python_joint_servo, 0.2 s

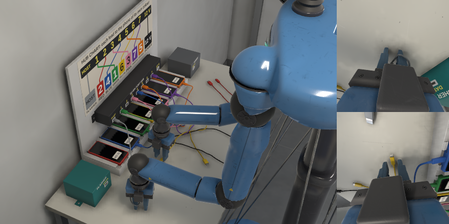R joints -28 11 83 0 -94 -58, 456 -15 814, 0 0 -100, 100 -6 0, 28. L joints 2 -3 97 0 -94 108, 416 228 798, 0 0 -100, 94 35 0, 26. Torso joints 737. Base. Camera -89 1055 2106, 33 -68 -66, -90 -44 1
right.servo_j([-0.491, 0.195, 1.445, 0.001, -1.639, -1.016])
right.gripper.move(0.028)
left.servo_j([0.037, -0.053, 1.691, -0.002, -1.639, 1.888])
left.gripper.move(0.026)
torso.move(0.737)
base.move(0.000, 0.000, 0.000)

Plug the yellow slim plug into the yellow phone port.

right.servo_j([-0.488, 0.193, 1.398, 0.001, -1.588, -1.019])
left.servo_j([0.027, -0.050, 1.704, -0.002, -1.656, 1.897])
